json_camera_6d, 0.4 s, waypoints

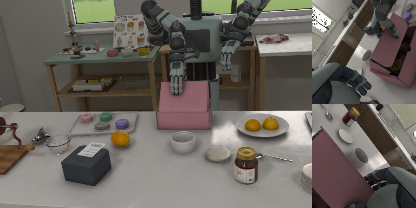R 102 -62 1444, 9 94 34, -18 35 -92, 57, tips 18 18 106, 18 88 104, 4 88 105, -11 88 102. L 299 -156 1459, 2 95 30, 58 -25 77, 20, tips 13 -23 104, 17 -56 106, 4 -55 105, -10 -56 102. Base. Camera 655, -10 -92 -39
{"right": {"position": [0.102, -0.062, 1.444], "rotation": [0.980, -0.018, -0.200, -0.181, 0.351, -0.919], "gripper": 0.057, "thumb": [0.018, 0.018, 0.106], "index": [0.018, 0.088, 0.104], "middle": [0.004, 0.088, 0.105], "ring": [-0.011, 0.088, 0.102]}, "left": {"position": [0.299, -0.156, 1.459], "rotation": [-0.811, -0.163, 0.562, 0.585, -0.252, 0.771], "gripper": 0.020, "thumb": [0.013, -0.023, 0.104], "index": [0.017, -0.056, 0.106], "middle": [0.004, -0.055, 0.105], "ring": [-0.010, -0.056, 0.102]}, "base": [0.000, 0.000, 0.000]}

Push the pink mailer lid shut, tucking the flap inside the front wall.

{"right": {"position": [0.104, -0.055, 1.452], "rotation": [0.980, -0.018, -0.200, -0.187, 0.284, -0.940], "gripper": 0.042, "thumb": [0.018, 0.023, 0.106], "index": [0.018, 0.084, 0.105], "middle": [0.004, 0.083, 0.106], "ring": [-0.011, 0.087, 0.102]}, "left": {"position": [0.299, -0.156, 1.459], "rotation": [-0.811, -0.163, 0.562, 0.585, -0.252, 0.771], "gripper": 0.020, "thumb": [0.013, -0.023, 0.105], "index": [0.017, -0.056, 0.106], "middle": [0.004, -0.055, 0.105], "ring": [-0.010, -0.056, 0.102]}, "base": [0.000, 0.000, 0.000]}
